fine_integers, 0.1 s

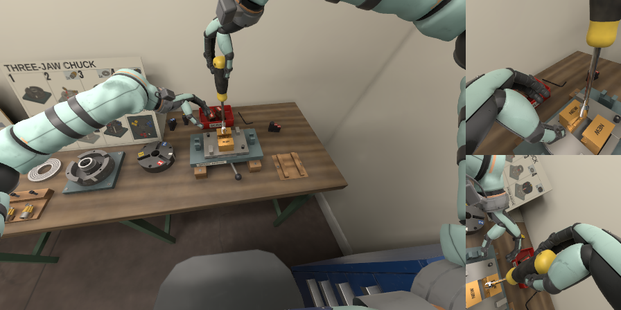R 523 -16 321, 0 -1 -100, 79 61 0, 26, tips 13 19 105, 20 57 105, 5 57 105. L 543 42 169, -18 -59 -79, -96 29 0, 45, tips 12 -10 104, 20 -68 105, 5 -69 105. Base. Camera 156 -7 491, 59 -7 -80, -9 -100 2
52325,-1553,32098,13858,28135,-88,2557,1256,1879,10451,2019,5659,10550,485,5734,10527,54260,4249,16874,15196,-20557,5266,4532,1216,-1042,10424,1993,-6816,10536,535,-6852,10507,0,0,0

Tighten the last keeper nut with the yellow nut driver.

53100,-250,32046,9541,29873,-78,1057,1442,3997,9826,1868,4522,10240,452,4663,10121,55337,6225,16965,15217,-20566,5255,4517,1224,-1028,10424,1990,-6834,10536,527,-6789,10500,5,3,0
